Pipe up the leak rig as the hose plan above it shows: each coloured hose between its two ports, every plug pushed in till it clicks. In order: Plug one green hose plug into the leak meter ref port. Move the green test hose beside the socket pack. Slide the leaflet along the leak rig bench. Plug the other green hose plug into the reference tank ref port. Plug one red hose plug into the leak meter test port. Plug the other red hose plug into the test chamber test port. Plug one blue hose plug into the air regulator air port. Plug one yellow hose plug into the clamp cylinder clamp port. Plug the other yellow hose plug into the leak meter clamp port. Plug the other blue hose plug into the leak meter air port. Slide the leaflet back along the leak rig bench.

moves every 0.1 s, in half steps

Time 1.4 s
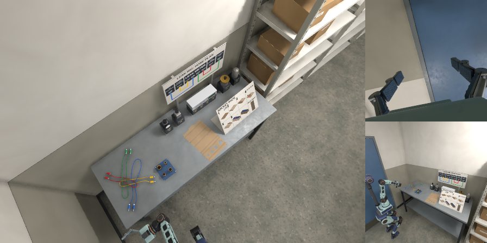C568 R393900189422507438563503422138e487848169

hold
R500496500
R500488500e500488500
R500478500e499476502
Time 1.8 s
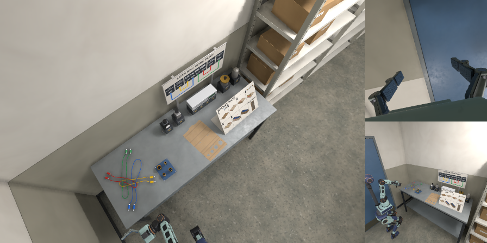C568 R393898189422507438562503422138e487848169

R500468500e499466502
R500460500e501460498
R500450500e500458494
R500450500e500458494
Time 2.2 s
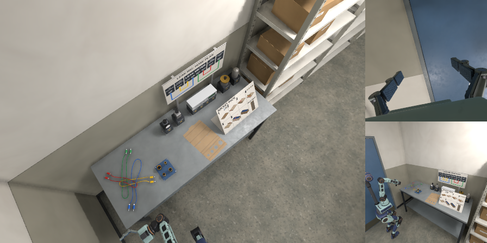C568 R393888189422507438562503422138e487839168

R500456500e501458498
R500460500e499458502
R500458500e500458500
R500458500e500458500
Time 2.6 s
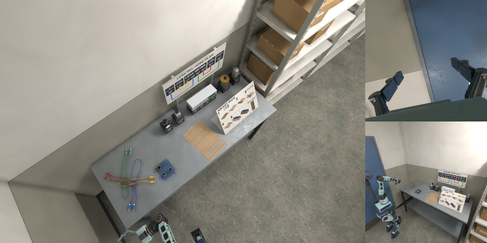C568 R393879189422507438562503422138e486830168

R500460500e500460500
R500460500e501460503
R500460500e501460503
R500460500e500458500
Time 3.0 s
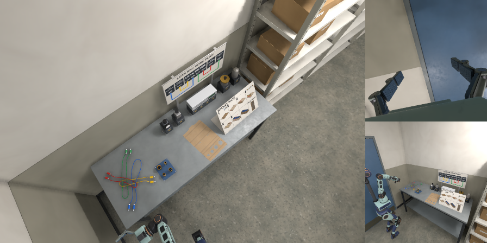C568 R393870189422507438562503422138e487821168

R500460500e500458500
R500458500e500458500
R500460500e499458502
R500458500e500458500
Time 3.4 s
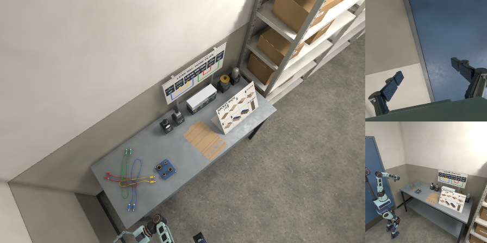C568 R393861189422507438562503422138e487812168

R500458500e500458500
R500458500e500458500
R500464500e500460504
R500474500e501462509
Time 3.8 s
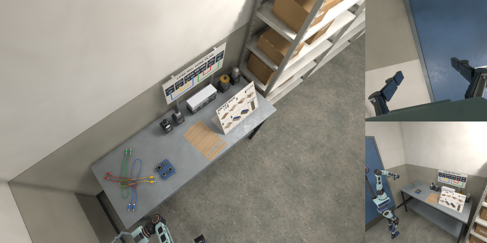C568 R393852189422507438562503422138e487803168

R500484500e500474506
hold
hold
hold
hold
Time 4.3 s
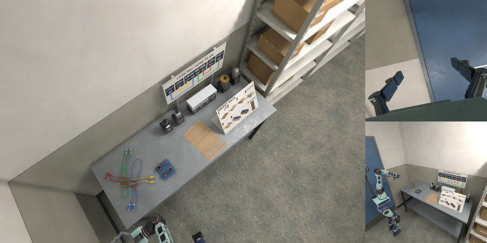C568 R393851189422507438562503422138e486800169

hold
B503500495
B508499482
B516499466
B523498452
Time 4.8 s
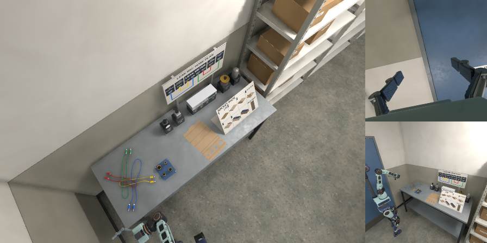C568 R394851197419507442558503419138e486800172

B529497441
B532496433
B533496431
B532496432
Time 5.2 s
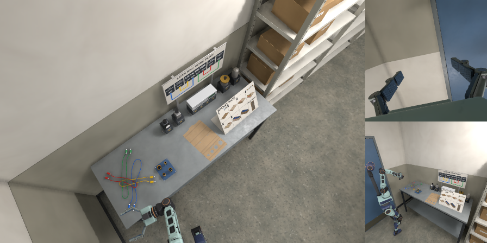C568 R400851228409507459541503409138e485800186

B530496436
B527497443
B522498455
B514499470
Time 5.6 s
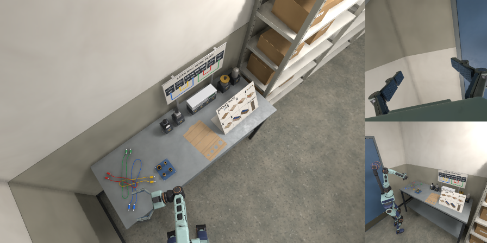C568 R410851255403507475525503403138e487800198

B507499485
B504501491
B507503484
B514506468
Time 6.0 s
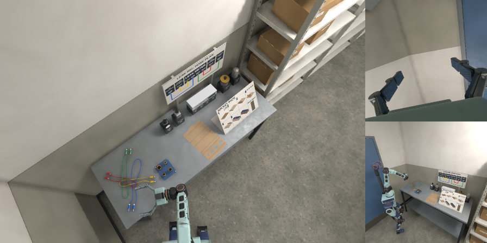C568 R413851260402507480520503402138e488800201

B521508452
B527509441
B531510433
B532511429
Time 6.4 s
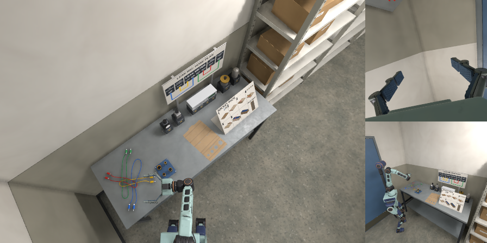C568 R424851282400507497503503400138e487800210

B531510431
B529510435
B526509443
B521507453
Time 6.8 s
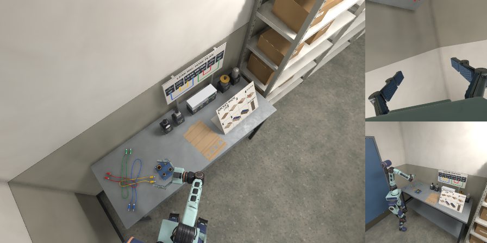C568 R438851302401507514486503401138e488800222

B514505468
B507502484
hold
hold
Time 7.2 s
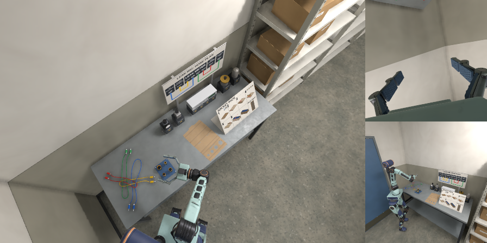C568 R447851311403507522478503403138e489800225

hold
hold
hold
R483516511503494493460
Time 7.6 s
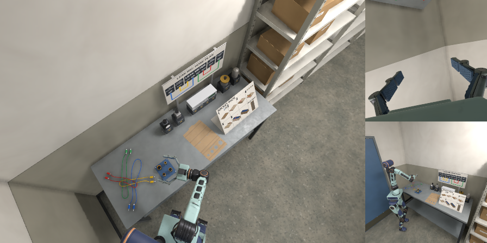C568 R446851311403507522478503403138e489800225

R462536522508490486460
R442554533513484477460
R429566539517480472460
R421574544520478469460
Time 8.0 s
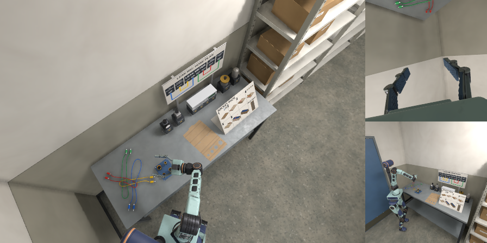C568 R435862317403520512491515401098e495802234

R418578546521478467460
R417578543523478468460
R417578543527478468460
R419580544529478468500
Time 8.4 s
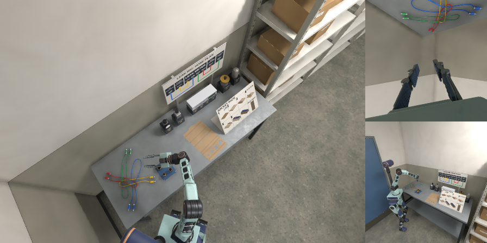C568 R417879327409541500514531406040e497809251

R419580544531478469500
R419582544534480468500
R420580542535480466500
R421576538535480466500
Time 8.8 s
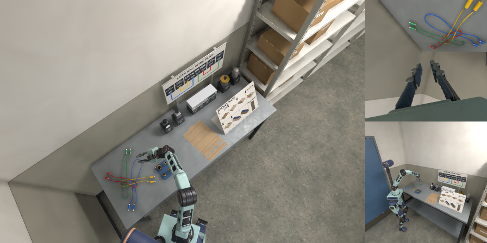C568 R401894335419559497536544418029e488817266

R423576539536480467500
R427574538537480465500
R431570535537480465500
R434566532537480465500
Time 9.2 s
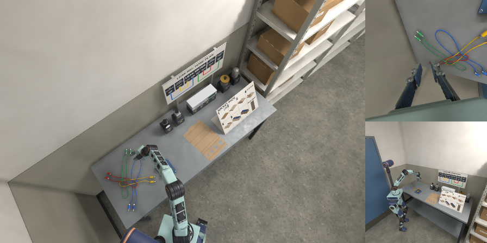C568 R383913344439579503563551441029e471823274

R438566532535482464500
R441562531535484464500
R444560528535482464500
R448558525535482464500
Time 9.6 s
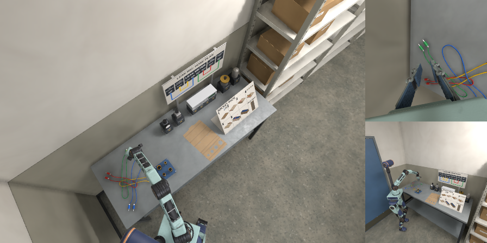C568 R370926351459590517582544464029e450831275

R452556524536484462500
R458550520536484462500
R459548518536484462500
R464544516533486464500
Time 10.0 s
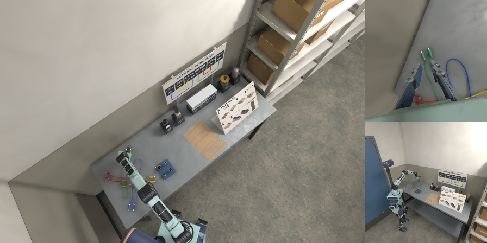C568 R360938355481591536595526485029e428841270

R469540514531486465500
R477532510527488470500
R483524506522492476500
R490516505515494482500
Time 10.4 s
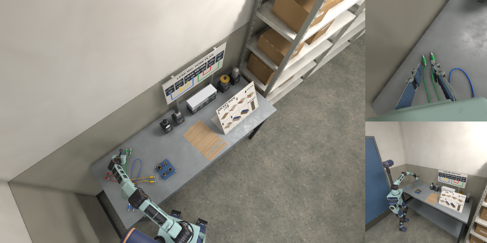C568 R354945357497585552600505497029e413852263

R494508504511496489500
R497504503507498494500
hold
R500500500
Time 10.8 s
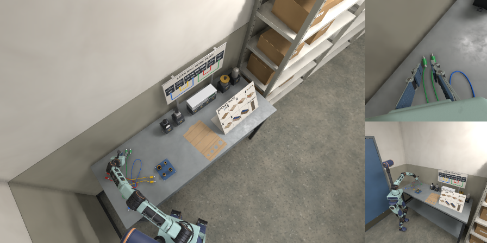C568 R353947358501583556600500499029e410855261

hold
hold
hold
R498516512
R495532524
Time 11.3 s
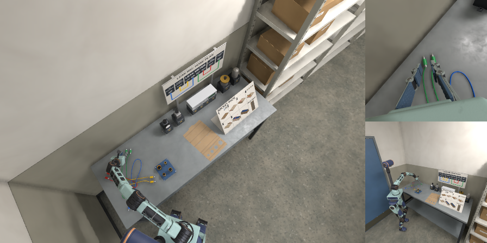C568 R353948359501583556600500499029e410857262

R493546529
R491546529500502500500
R494544521
R496540516
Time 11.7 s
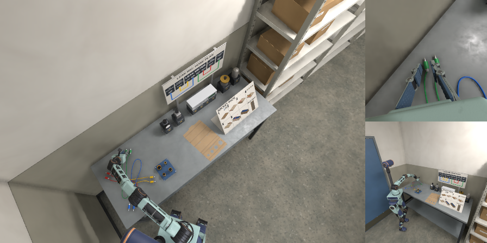C568 R351958364502583556600499498029e409870267

R498530510
R498520506
R499510502
hold
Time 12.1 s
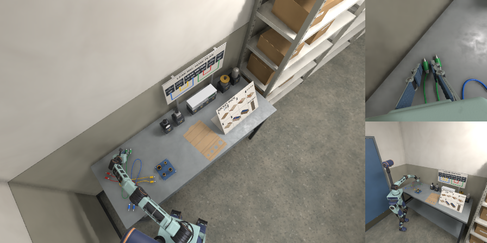C568 R351962366501583556600500498029e409875269

hold
R500500500
hold
R500500500500500500471
hold
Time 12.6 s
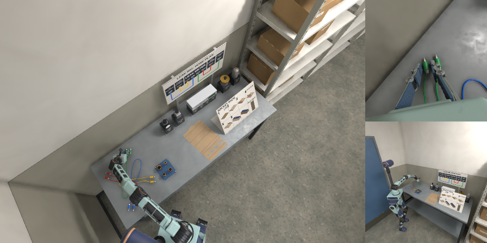C568 R351962366501583556600500498026e409875268

hold
hold
hold
hold
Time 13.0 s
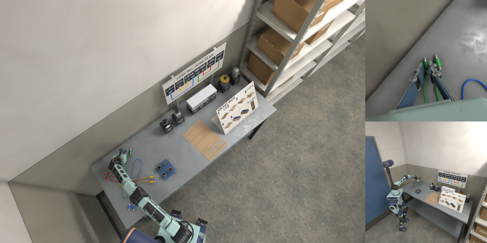C568 R351962366501583556600500498015e409875268

hold
hold
Re506498507
Re514496514
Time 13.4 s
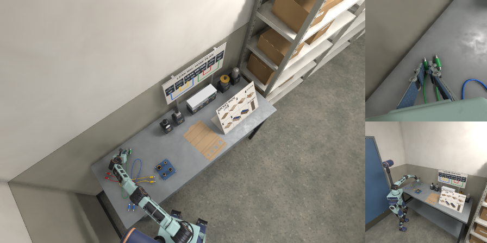C568 R351962366501583556600500498015e410875269

Re516498519
Re519500522
Re523500524
Re523502524
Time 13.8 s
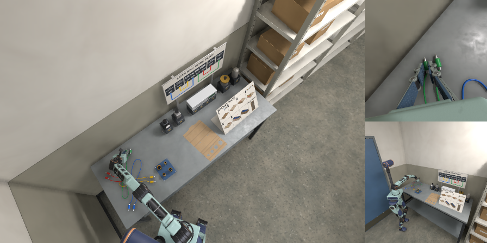C568 R351962366501583556600500498015e414874274

Re522504521
R498502499e519508518
Re519510518
Re521512519
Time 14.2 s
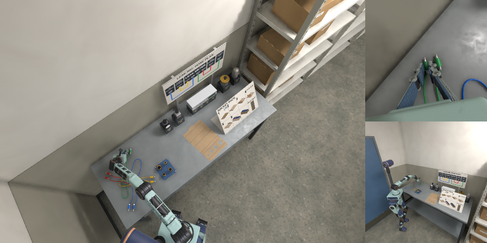C568 R351962366502583556600500498015e418876278

Re521514519
R500500500e521516519
Re519518518
Re518518515
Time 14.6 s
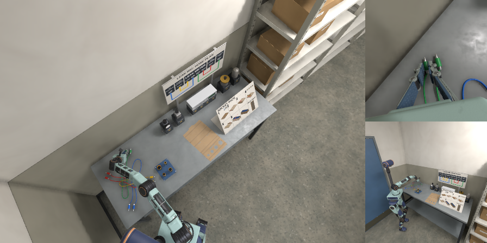C568 R351962366502583556600500498015e422879282

R498500499500498500500e520520516
Re516522515
R500482500
R500454500
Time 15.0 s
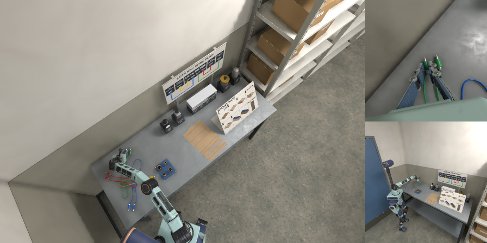C568 R351960366501583556600500499015e425882285

R503422486502498501500
R507404471504498501500
R512396453508496501500e549402506
R513398434511492500500e554398499
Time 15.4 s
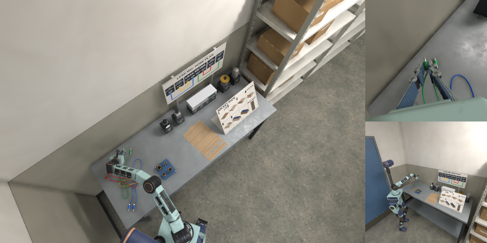C568 R353939358498579561600501502015e433865286

R515406422513490501500e550398487
R516408418515492501500e544402476
R516408418515492499500e540408468
R516406418515490499500e537412461
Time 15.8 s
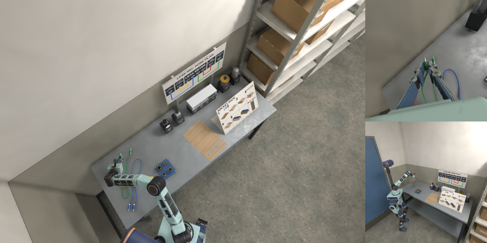C568 R355921343492572569600502509015e443843282

R516406420513492501500e534420455
R514404424513492501500e532424450
R514398426515492499500e532426446
R513398432516492502500e531434443
